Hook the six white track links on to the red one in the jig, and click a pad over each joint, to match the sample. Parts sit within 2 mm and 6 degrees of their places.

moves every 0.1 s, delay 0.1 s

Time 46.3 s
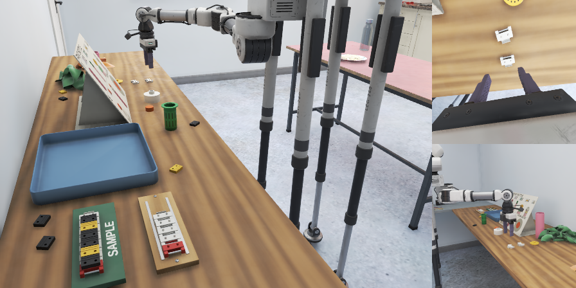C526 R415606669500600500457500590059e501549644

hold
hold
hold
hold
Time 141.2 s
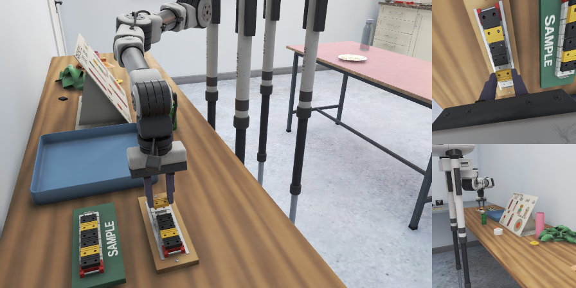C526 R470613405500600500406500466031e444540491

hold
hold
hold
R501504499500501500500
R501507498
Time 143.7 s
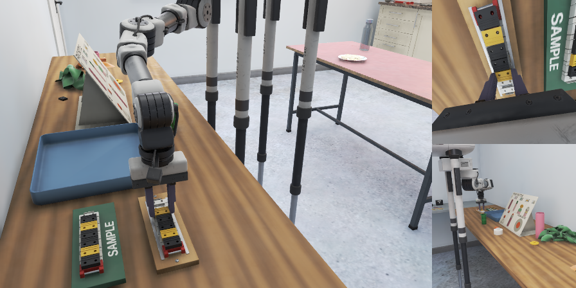C526 R470619405500600500405500468031e446543490

hold
hold
hold
hold
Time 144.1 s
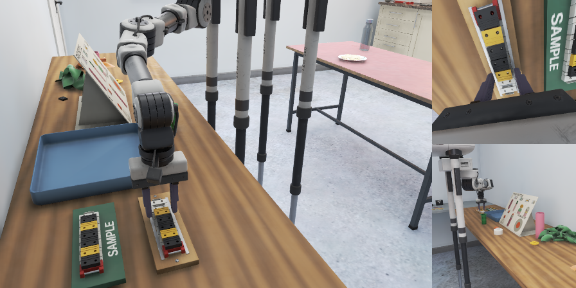C526 R470619405500600500405500468043e446543490

hold
R500492500500500500508
R500483500
R499471501
R496465504500503500500
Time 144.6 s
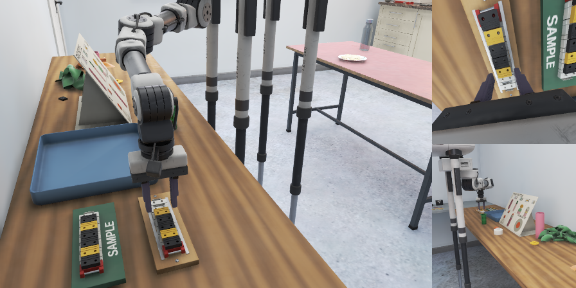C526 R470612405500600500405500468051e444539491

R484468515501511500500
R470477527501520499500
R463487533501527499500
R463493535502532499500
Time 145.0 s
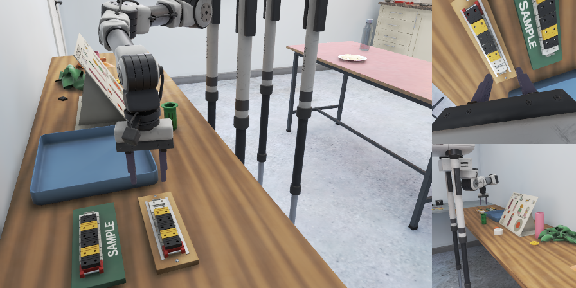C526 R459601414500600500400500494051e428531499

R464497535502534499500
R463499535502535500500
R462499535502535500500
R463500534502535500500
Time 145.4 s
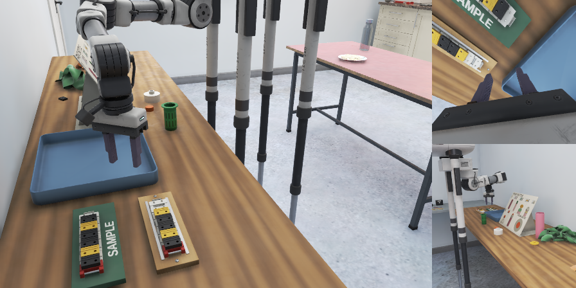C526 R443600429501600502410500544051e412527512

R463501534502534500500
R463500534503534500500
R463500534503534500500e478497533
R464501534502534500500
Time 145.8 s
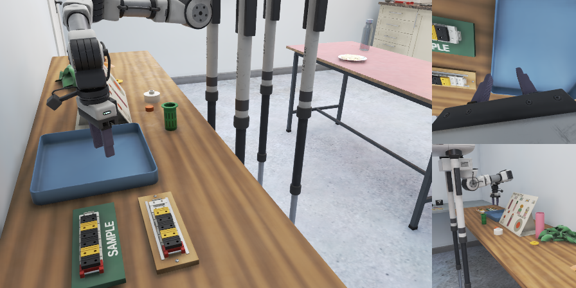C526 R427600444502600504444498582051e401525527

R464501534502534501500
R463500535503535501500
R463500534503535501500
R463500534503534501500
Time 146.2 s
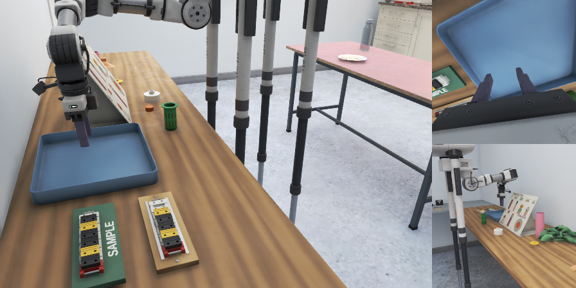C526 R411600459503600505493495600051e394522542

R464500535503533501500
R465500537502532501500
R465501539502529501500
R464501541502526501500
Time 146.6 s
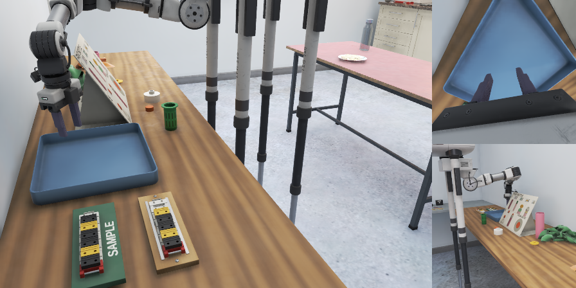C526 R396601475505600507539492592051e390518558

R465500543503524501500
R467501545503523501500
R469501547502521502500
R470500548502520502500
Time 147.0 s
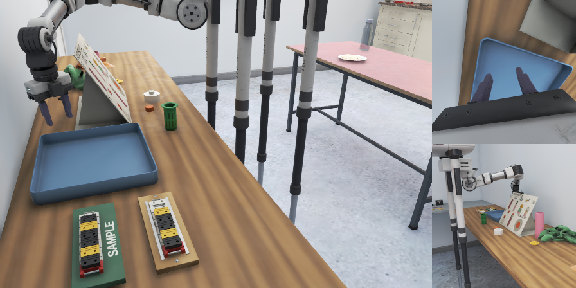C526 R381601494505600508568491572051e389515575

R473501550502518501500
R475501551502517501500
R477501552502517501500
R479501552502518501500
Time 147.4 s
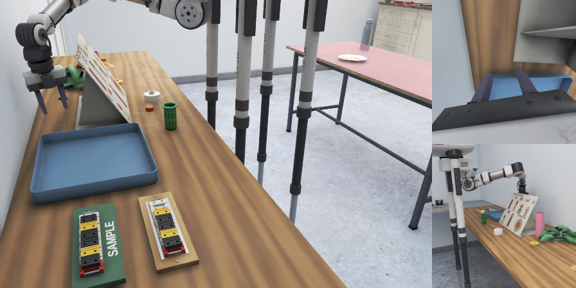C526 R370601516506599509585491551051e392512591

R480501553502518501500e511496538
R481501554502518501500e512497536
R481501554502519501500e513496533
R481501553502520502500
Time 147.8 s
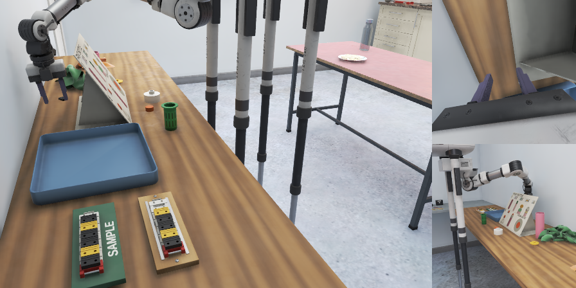C526 R361602539507599510596491525051e397510607

R481501553502520502500
R480501553502520502500
R480501553502520502500
R480501553503519502500
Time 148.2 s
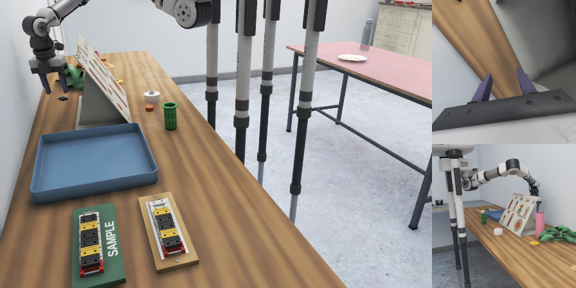C526 R353602562507599510600494495051e403508618

R480501553503520502500
R480501552502520502500
R480503553502520502500
R480506552502519502500
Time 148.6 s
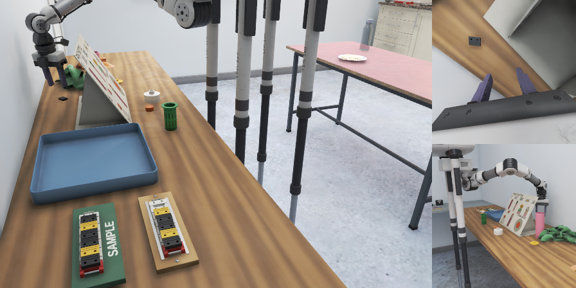C526 R344603584507599511594497465051e407509625

R482510548502517501500
R484513542502514501500
R488517531502509501500
R493518519501504501500
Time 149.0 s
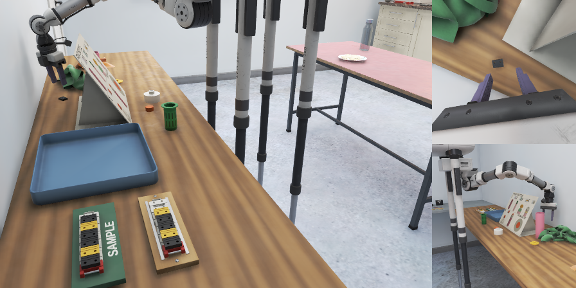C526 R336608602509599512584499446051e407514628

R497515509
R498510503
R499506500
R500504500
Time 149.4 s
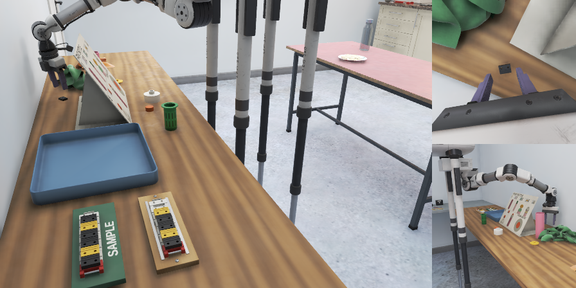C526 R335613605508599512584500446051e407518628

hold
hold
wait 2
Re497491493
Re495483487
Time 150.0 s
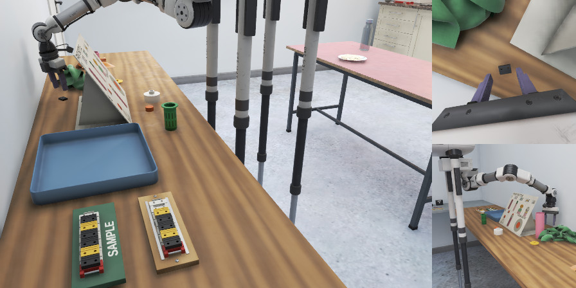C526 R336614605508599512584500446051e406516627

Re495482486
hold
hold
R500500500
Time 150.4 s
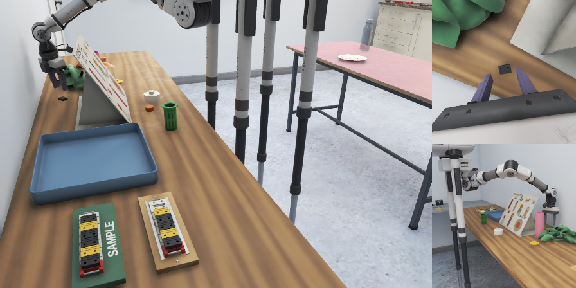C526 R336614605508599512584500446051e405512624

hold
hold
R501508500501502500500e499508502
R502516500501504500500e499516505
R501519500500504500500e499516504
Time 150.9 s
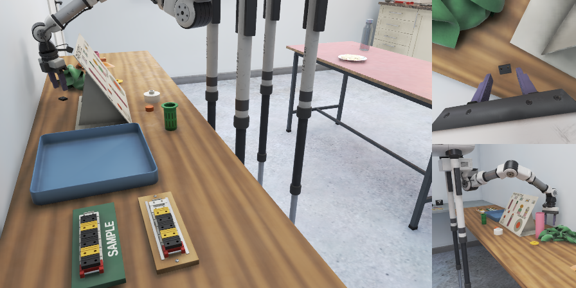C526 R336616604509599513583500444051e405515625

R500517500e498512501
R500515500
R500512500
R500508500
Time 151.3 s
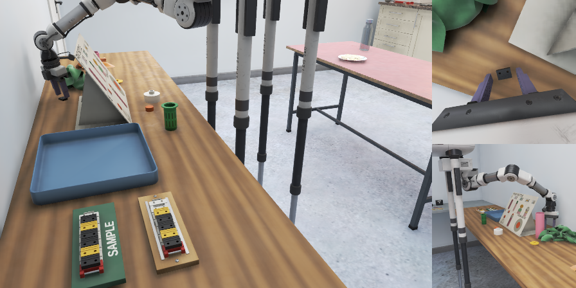C526 R336623604509599512581500442051e404520625

R500504500
R500502500
hold
hold
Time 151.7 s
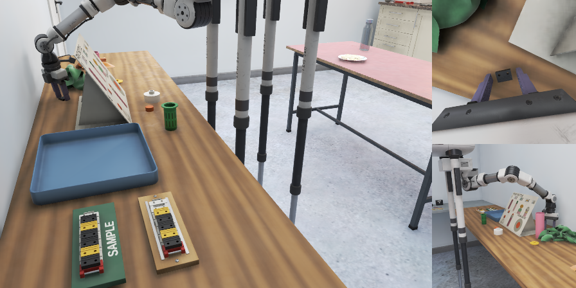C526 R336625605509599512581500442051e403520624

hold
R500500500500500500460
R500500500500500500460
R500500500500500500460
R500500500500500500460
R500500500500500500467
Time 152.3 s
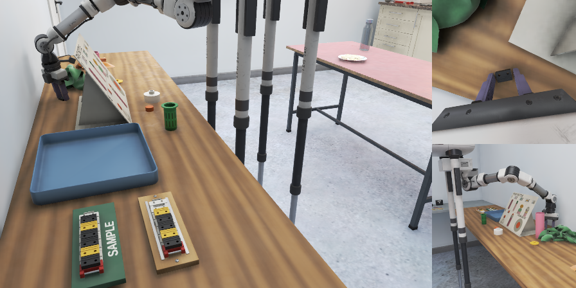C526 R336625605509599512581500442032e403520624

hold
R500496500
R500488500
R500477500
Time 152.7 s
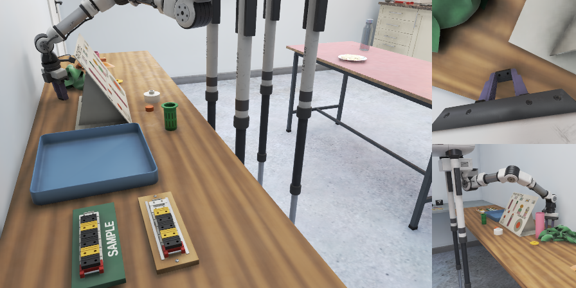C526 R336623604509599512581500442031e404519625

R501466500
R505462491500498500500e510480506
R510464476500494500500e509483505
R514472461500488500500e505482498
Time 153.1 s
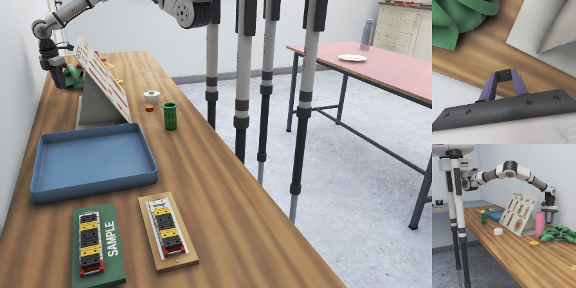C526 R338608600508599513584501445031e408510627

R517483452500482500500e500484492
R518492447500478499500e496495492
R518497447500477499500e494504493
R518499448500477499500e492502489
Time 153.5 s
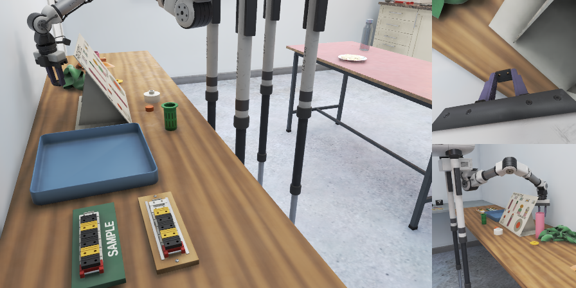C526 R346603578504599515596501473031e406507623

R518499447499477500500e490499484
R518498446499477500500e488498480
R518499447500477500500
R518499447500477500500
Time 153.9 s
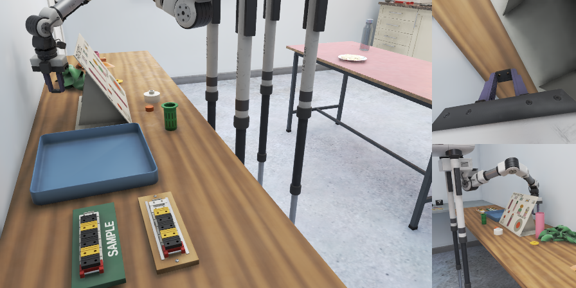C526 R355602553498599515599500512031e401507615

R518499447500477500500
R518499446500478500500
R518499446499480500500
R518499446499481500500
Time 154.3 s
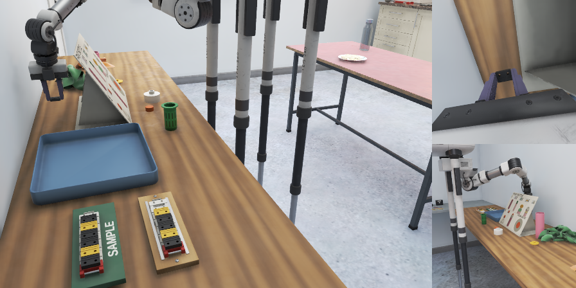C526 R362602532493599514592501540031e396507602

R519499446500483500500
R519500445500484500500
R519500446500484500500
R521499447500483500500
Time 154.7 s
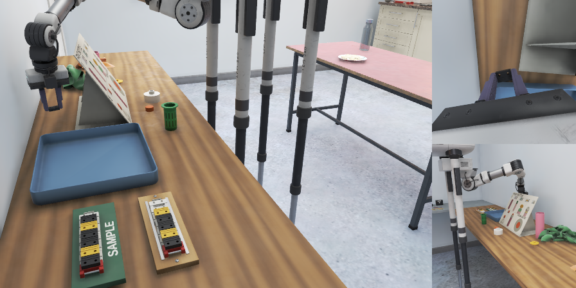C526 R371601509490599512579500562031e391509584

R523498448499483500500
R526499449499482500500
R528500450500481500500
R531500452500479500500
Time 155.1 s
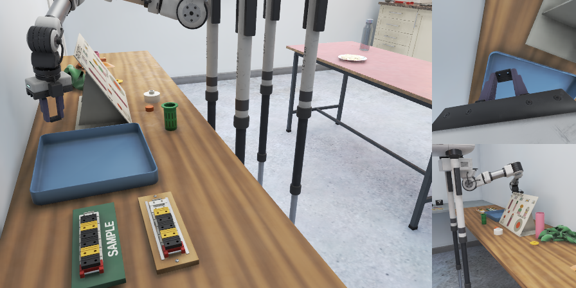C526 R382601487488599509559500581031e390512567

R533499454500478500500
R534499456499475500500
R535500459499471500500
R535500462499467500500
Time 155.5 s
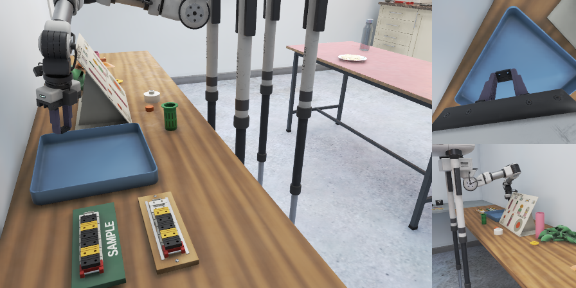C526 R397601468486599503525500597031e393514551

R535500465500465500500
R535500467500464500500
R537500468500464500500
R539499468499464500500
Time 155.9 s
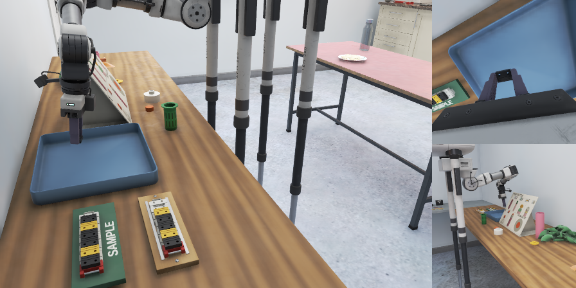C526 R412601453486599496472500596031e396517539

R540500469499464500500
R540500470500464500500
R540500469500465500500
R541500469499465500500
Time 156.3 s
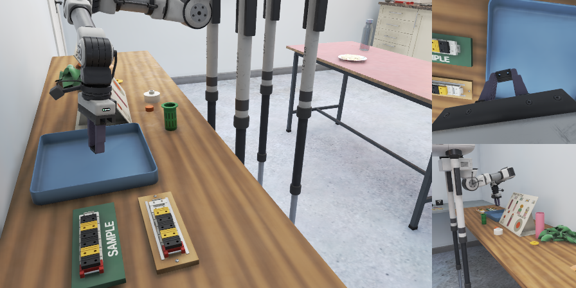C526 R430601440490599489426500568031e402520527

R540501470499465500500
R540501470500464500500
R541501470500464500500
R541502470499464500500
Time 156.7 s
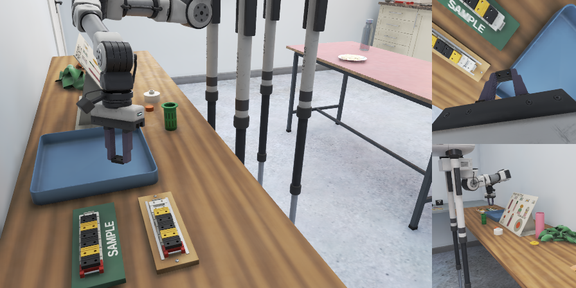C526 R448601427497599486402500520031e410525515

R540503470499465500500
R539506471500468500500
R537510473500474500500
R528516480499483500500
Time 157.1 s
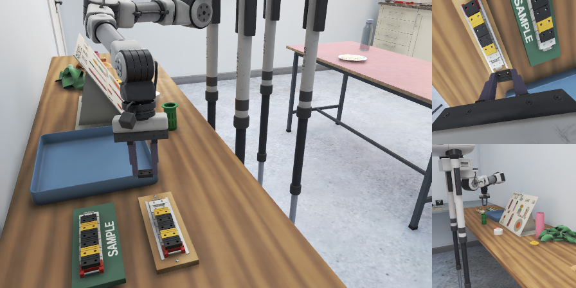C526 R465604415504599486404501474031e422531503

R514521490499492500500
R503520497
R500515500
R500509500
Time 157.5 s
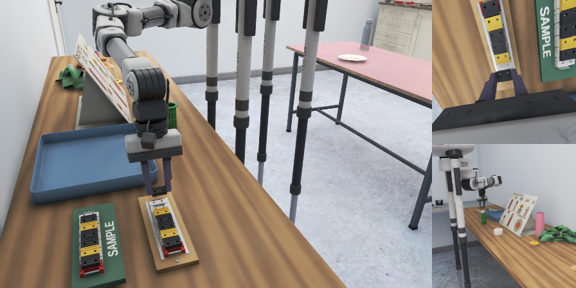C526 R468612412506599486406501467031e426536500

R500505500
hold
R500502500
R500501500
